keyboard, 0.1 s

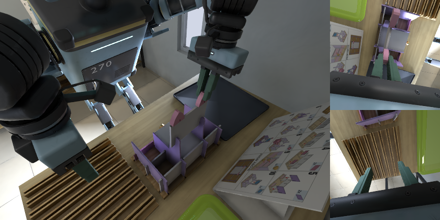R -165 284 138, 0 100 0, 66 0 -75, 60. L 86 274 306, -14 98 -13, -67 0 75, 11. Base. Camera 1322, -3 73 68, 100 4 0

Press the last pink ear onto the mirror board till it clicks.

L> x11
